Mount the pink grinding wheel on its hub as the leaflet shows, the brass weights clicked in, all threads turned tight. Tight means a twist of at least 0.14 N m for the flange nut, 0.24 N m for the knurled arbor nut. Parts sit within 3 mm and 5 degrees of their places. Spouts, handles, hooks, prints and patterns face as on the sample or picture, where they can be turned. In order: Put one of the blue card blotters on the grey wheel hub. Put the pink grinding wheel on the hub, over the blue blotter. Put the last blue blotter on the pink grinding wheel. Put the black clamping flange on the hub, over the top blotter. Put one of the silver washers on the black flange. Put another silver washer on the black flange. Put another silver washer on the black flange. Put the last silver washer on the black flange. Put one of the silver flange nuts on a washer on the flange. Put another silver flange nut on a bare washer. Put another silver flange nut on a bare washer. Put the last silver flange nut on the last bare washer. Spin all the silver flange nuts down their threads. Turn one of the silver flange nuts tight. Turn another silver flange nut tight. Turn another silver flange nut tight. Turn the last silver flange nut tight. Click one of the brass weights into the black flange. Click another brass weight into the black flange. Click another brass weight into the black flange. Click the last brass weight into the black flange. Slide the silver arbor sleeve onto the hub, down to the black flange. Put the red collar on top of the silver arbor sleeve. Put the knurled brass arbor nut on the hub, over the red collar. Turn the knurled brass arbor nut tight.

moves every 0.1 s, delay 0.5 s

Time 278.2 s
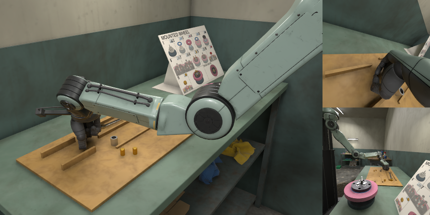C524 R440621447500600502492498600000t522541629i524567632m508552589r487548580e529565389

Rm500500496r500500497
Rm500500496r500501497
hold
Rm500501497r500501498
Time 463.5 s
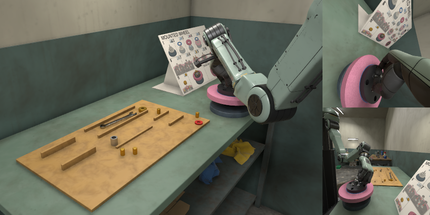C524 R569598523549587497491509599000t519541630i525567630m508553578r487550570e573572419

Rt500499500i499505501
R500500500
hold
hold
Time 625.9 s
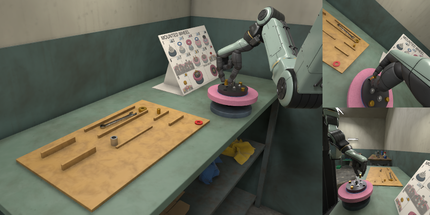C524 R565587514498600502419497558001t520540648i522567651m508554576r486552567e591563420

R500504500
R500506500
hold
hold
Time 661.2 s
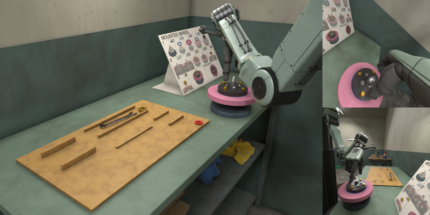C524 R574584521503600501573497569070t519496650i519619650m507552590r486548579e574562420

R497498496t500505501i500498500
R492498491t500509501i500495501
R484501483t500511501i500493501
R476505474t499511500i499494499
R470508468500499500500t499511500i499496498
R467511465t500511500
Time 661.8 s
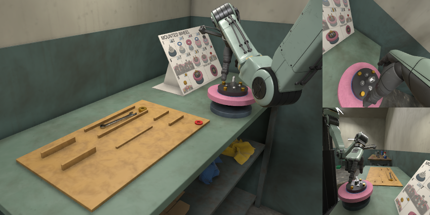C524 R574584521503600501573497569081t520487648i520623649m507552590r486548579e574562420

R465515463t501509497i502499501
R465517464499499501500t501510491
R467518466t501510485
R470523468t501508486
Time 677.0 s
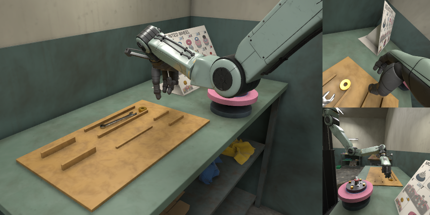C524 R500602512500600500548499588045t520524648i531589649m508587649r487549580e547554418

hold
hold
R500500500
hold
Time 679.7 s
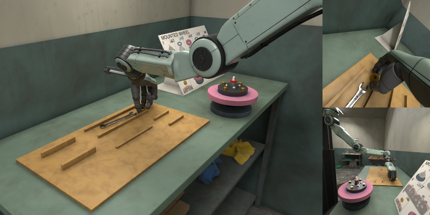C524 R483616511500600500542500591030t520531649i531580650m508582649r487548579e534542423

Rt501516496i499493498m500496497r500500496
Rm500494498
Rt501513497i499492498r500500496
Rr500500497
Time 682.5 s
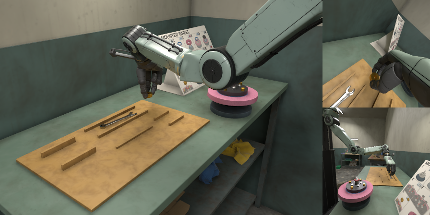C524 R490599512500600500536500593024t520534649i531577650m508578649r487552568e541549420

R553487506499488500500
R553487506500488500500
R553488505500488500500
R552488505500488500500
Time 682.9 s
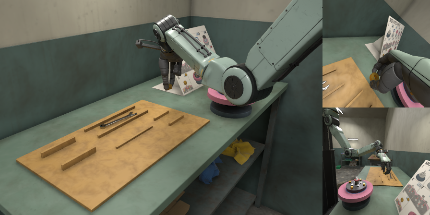C524 R511592514499600500520500598024t520534649i531577650m508578649r487552568e555558416

R552487505499488500500
R553488506499488500500
R552489506500488500500
R548491505500489500500
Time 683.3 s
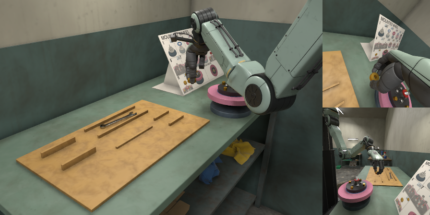C524 R534586517499600500501500600024t520534649i531577650m508578649r487552568e568564414

R540495504500491500500
R526500503499494499500
R514502502
R505502500500499500500
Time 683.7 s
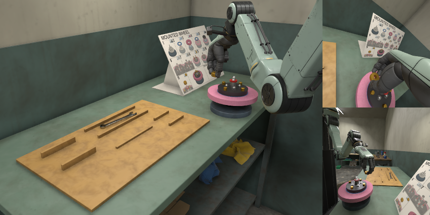C524 R555582519499600499484501599024t520534649i531577650m508578649r487552568e580565416

R500501499500500500500
hold
hold
hold
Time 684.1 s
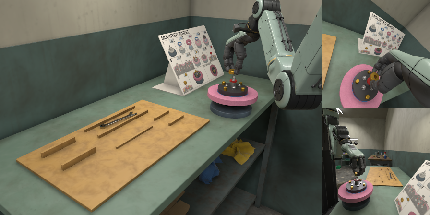C524 R573579521499600498470501596024t520534649i531577650m508578649r487552568e588563419

hold
hold
R500503500
R501506500500500501500
R501506500
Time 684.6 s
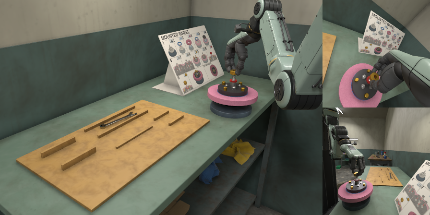C524 R574580521499600498470502595024t520534649i531577650m508578649r487552568e588563419

R500504501
R500505500
R500507500
R500506500
R500505500
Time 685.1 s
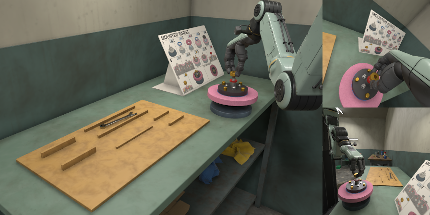C524 R574581521499600498470501595024t520534649i531577650m508578649r487552568e589564418

hold
hold
hold
hold
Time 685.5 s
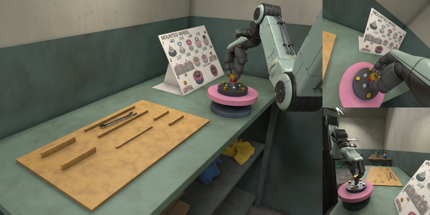C524 R574585521498600498470501595024t520534649i531577650m508578649r487552568e589564417

R500501500500515500500
R500501500500531500500
R500501500500537500500
R499501500500538499500
R500501500500538499500
R500501501500538500500t503518495
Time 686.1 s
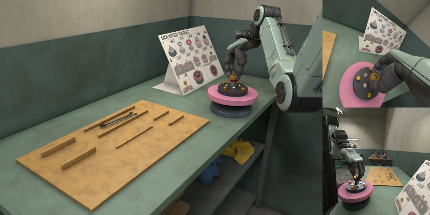C524 R574585521498600498470501595024t520534649i531577650m508578649r487552568e589565417

R500501501500539500500
R500501500499541499500
R500501501499532499500
R500501501500515499500
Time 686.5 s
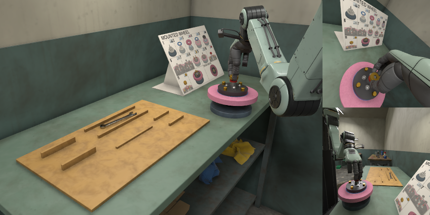C524 R574585521497600499521501598024t520534649i531577650m508578649r487552568e583566414

hold
hold
Rt502514496i499493498m499495498
Rt500505499i500498499m500498499
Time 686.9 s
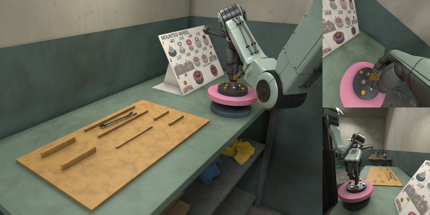C524 R574585521497600501573501569024t520534649i531577650m508578649r487552568e576562420

Rt499500500i500501500m500501500
R500501500t500499500
Ri500501500m500501500
Rt500499500i500501500m500501500
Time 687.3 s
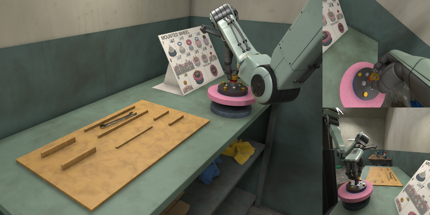C524 R574585521498600502581500558024t520533649i531577650m508578649r487552568e574560422

Rt500498500i500503500m500503500
Rt500494500i500508500m500507500r500499503
Rt500491500i499510500m500510501r500497507
Rt500493500m500507501r500497508
Rr500498507
Rt500499500r500500505
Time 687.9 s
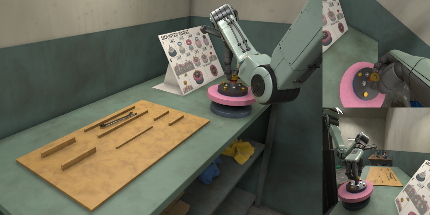C524 R574586521498600501581501558029t520531649i532579650m508580649r487552568e574561422

Rr500500503
Rr500500502
hold
hold
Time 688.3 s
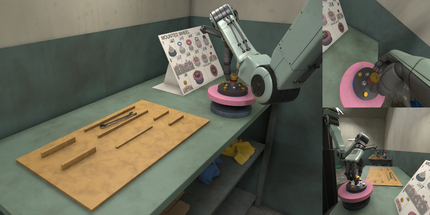C524 R574586521498600501581501558046t519523649i531588650m508589650r487549574e574561422

R505500504499500499500
R509500508499499498500
R504500515499491498500
R497501522500482499500
R500500524501479500500t501505500
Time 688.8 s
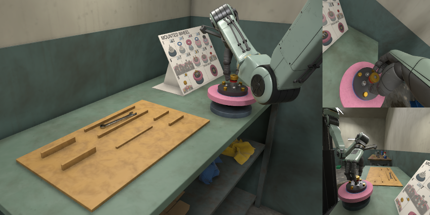C524 R574586521498600501581501558048t519522649i531589650m508589650r487548579e574561422

R507500521501479500500t501507499
R513500514501478500500t499509499
R516500505500478501500t497508499
R515500494500478500500t493506499
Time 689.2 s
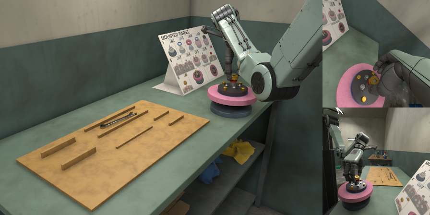C524 R576586524500600500577500563052t518518649i531589650m508589650r487548580e575559424

R510501486501477500500t492500500
R500502481501477500500t493496500
R491501480500478500500t495492501
R482501484500478501500t498491501
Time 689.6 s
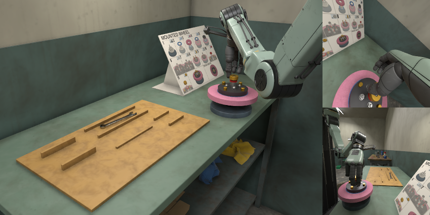C524 R576586533501600500557500582050t524520649i531589650m508589650r487548580e579559426

R476501489500478501500t501491501
R473501497500478500500t506494501
R473501505500479500500t508498501
R478500513500479501500t507503501
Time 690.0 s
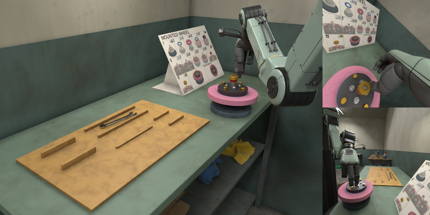C524 R582586531500600501526499596038t519532647i531589650m508589650r487548580e585563420

R485499518500479501500t505506500
R496500518500479500500t502508500
R504499516500478500500t499509500
R512499509500478501500t495507500
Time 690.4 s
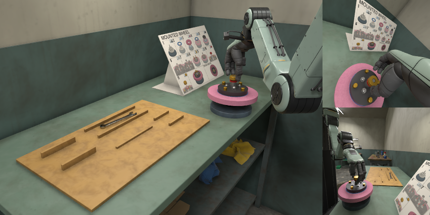C524 R572586524500600501488499599053t513517648i531589650m508589650r487548580e586565417

R517500502500478501500t491502499
R518501492500478500500t490496500
R514502482500478500500t492491500
R506502475500478501500t496486501
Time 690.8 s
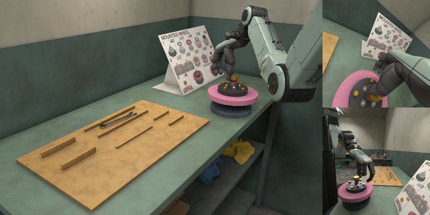C524 R565586529500600500461500592053t524517649i531589650m508589650r487548580e586560425

R499501473499480500500t501486501
R502500480499488500500t505491501
R508500489499496500500t506496501
R507501495t504501501
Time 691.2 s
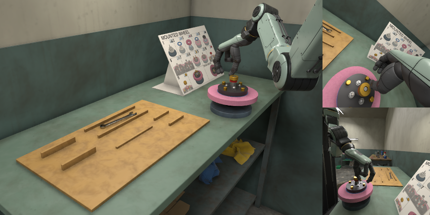C524 R570586532500600501430500571035t519535647i531589650m508589650r487548580e591555432

R503500499t502504500
hold
hold
hold
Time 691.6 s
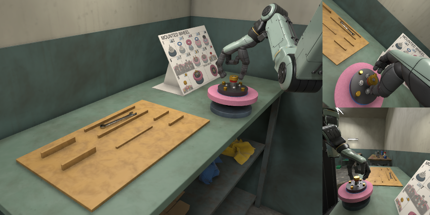C524 R572586522500600501413499549051t516519648i531589650m508589650r487548580e594556430

Rt500501500
hold
hold
hold
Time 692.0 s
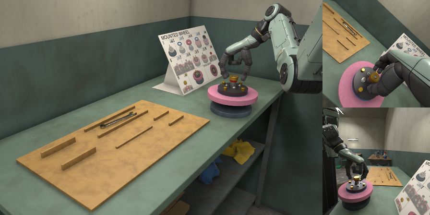C524 R574586521500600500413500549049t519521649i531589650m508589650r487548580e595557430

hold
hold
hold
hold
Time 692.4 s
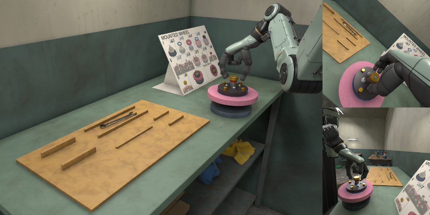C524 R574586521500600500413500549048t519522649i531589650m508589650r487548580e595557430

R494500503
R488501506
R485501500
R483500493500499500500
R480500495t501506500
R478500503501499500500t502509500
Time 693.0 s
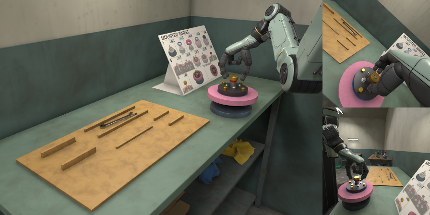C524 R574586521500600500413500549048t519522649i531589650m508589650r487548580e595556430

R482500512501499500500t500511499
R489500519500498500500t497511499
R500500521t495508499
R509500520t494503499
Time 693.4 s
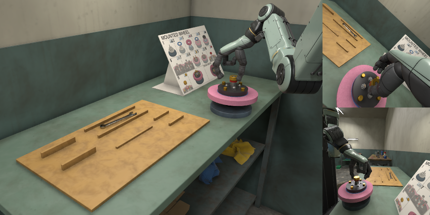C524 R568586520500600500412500548054t519516649i531589650m508589650r487548580e592557429

R516500513501499501500t495499500
R520500505t496496500
R520500495500499500500t498494501
R517501488500499500500t500493501
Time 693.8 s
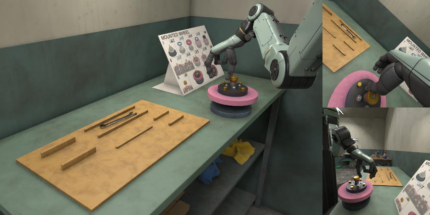C524 R561587525500600500412501547043t523527648i531589650m508589650r487548580e589554433

R509501482500499500500t502492501
R501500479500499500500t504493501
R492500480500499500500t506495501
R484500485t508499501
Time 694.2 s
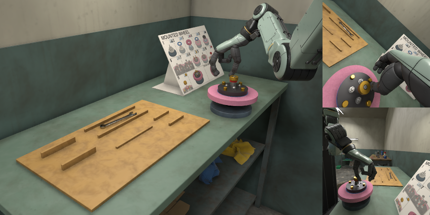C524 R568587530500600500411500546040t516530648i531589650m508589650r487548580e592550437

R479500493499499500500t506503500
R479501502t504506500
R483501512500499500500t501507499
R489500518t498508499
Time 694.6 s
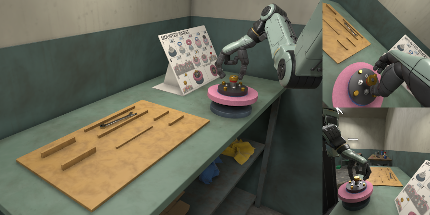C524 R571587523500600501410499544051t514519649i531589650m508589650r487548580e594554433

R498499520500498500500t496506499
R507499520t492504500
R515500515501499500500t491500500
R521501507501499500500t491495501
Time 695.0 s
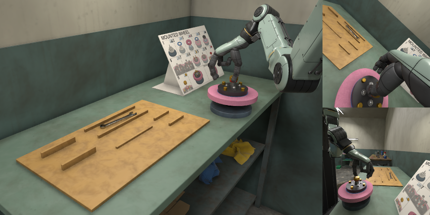C524 R563587521500600500410500543052t524518649i531589650m508589650r487548580e591556430

R522501497t493492501
R519500489500499500500t497489501
R511500482500499500500t501490501
R504500480500499500500t503494501
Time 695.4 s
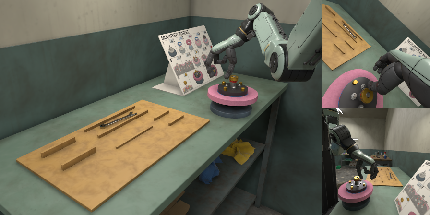C524 R562587529500600499409500542040t524530648i531589650m508589650r487548580e590551437

R506500485t505497500
R510500491t504500500
R508500497t503502500
Rt501503500
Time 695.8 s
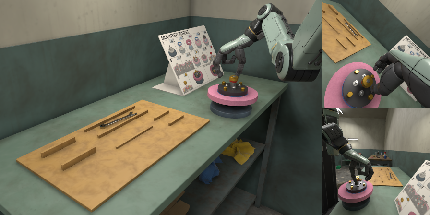C524 R571587527500600500409500540047t514523648i531589650m508589650r487548580e594551437

Rt501503500
hold
hold
hold
